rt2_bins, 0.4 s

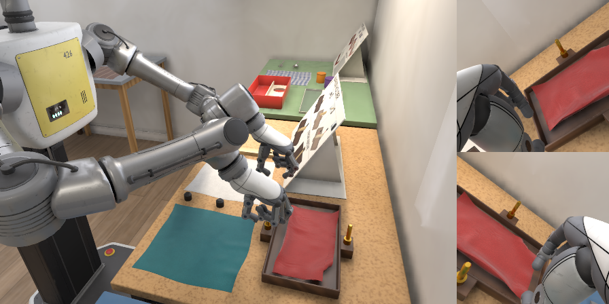R 715 -130 119, 3 0 -100, 100 -1 3, 17, tips 16 27 122, 18 75 124, 7 47 80, -11 43 72. L 708 58 119, 3 -1 -100, -100 0 -3, 18, tips 16 -27 122, 17 -75 124, 7 -47 80, -11 -44 71. Base. Camera 809 -685 627, -26 82 -50, 96 29 -3

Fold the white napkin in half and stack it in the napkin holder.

0 82 180 131 129 129 126 195 128 127 128 128 129 128 128 128 128 128 128 128 86 180 132 129 128 125 196 128 129 128 128 128 128 128 128 128 128 128 128 128 128 128
